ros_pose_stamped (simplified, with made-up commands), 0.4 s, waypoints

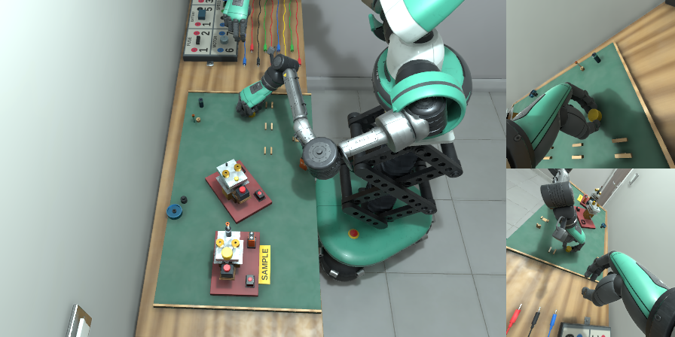R 551 -182 194, 0 0 -100, 22 97 0, 19, tips 15 30 124, 24 64 125, 6 64 125, -10 40 66, -22 39 59. L 520 4 30, 1 0 -100, -97 -25 -1, 19, tips 15 -27 124, 24 -62 125, 6 -62 125, -10 -40 60, -21 -40 54. Base. Camera 484 1014 1157, 2 -57 -82, -100 -2 0
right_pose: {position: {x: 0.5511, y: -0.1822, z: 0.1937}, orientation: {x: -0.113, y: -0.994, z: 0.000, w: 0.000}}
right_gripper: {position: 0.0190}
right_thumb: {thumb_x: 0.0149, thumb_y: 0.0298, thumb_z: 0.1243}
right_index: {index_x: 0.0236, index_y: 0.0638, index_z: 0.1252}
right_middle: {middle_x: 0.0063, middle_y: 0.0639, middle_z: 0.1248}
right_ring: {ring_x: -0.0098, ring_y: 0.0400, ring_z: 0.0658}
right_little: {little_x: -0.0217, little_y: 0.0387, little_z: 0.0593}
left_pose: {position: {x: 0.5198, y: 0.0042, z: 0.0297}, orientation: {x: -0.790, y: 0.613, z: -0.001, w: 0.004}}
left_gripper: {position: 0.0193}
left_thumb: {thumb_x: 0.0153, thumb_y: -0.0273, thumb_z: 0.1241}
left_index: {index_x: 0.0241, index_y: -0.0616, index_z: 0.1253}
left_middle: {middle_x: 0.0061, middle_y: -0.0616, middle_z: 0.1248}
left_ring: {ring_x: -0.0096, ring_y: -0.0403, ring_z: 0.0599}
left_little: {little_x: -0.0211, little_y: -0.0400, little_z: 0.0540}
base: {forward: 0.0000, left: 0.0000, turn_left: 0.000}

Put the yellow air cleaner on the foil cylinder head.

right_gripper: {position: 0.0189}
right_thumb: {thumb_x: 0.0149, thumb_y: 0.0293, thumb_z: 0.1234}
right_index: {index_x: 0.0240, index_y: 0.0636, index_z: 0.1252}
right_middle: {middle_x: 0.0063, middle_y: 0.0635, middle_z: 0.1248}
right_ring: {ring_x: -0.0099, ring_y: 0.0405, ring_z: 0.0653}
right_little: {little_x: -0.0215, little_y: 0.0386, little_z: 0.0592}
left_pose: {position: {x: 0.5215, y: 0.0234, z: 0.0613}, orientation: {x: -0.793, y: 0.609, z: -0.001, w: 0.004}}
left_gripper: {position: 0.0042}
left_thumb: {thumb_x: 0.0163, thumb_y: -0.0412, thumb_z: 0.1210}
left_index: {index_x: 0.0228, index_y: -0.0530, index_z: 0.1229}
left_middle: {middle_x: 0.0060, middle_y: -0.0560, middle_z: 0.1228}
left_ring: {ring_x: -0.0096, ring_y: -0.0414, ring_z: 0.0571}
left_little: {little_x: -0.0211, little_y: -0.0410, little_z: 0.0520}
